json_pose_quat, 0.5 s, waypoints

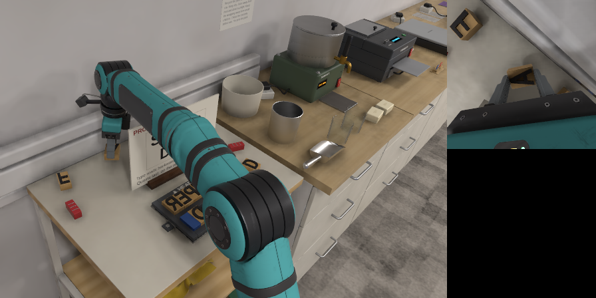R 948 -119 57, 6 8 -99, 81 -59 0, 50. Camera 149 295 759, 53 -59 -61, -68 -73 11
{"arm": {"position": [0.948, -0.119, 0.057], "rotation": [0.023, -0.890, -0.453, -0.046], "gripper": 0.050}}

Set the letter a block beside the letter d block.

{"arm": {"position": [0.901, -0.134, 0.197], "rotation": [0.034, -0.731, -0.681, -0.038], "gripper": 0.040}}
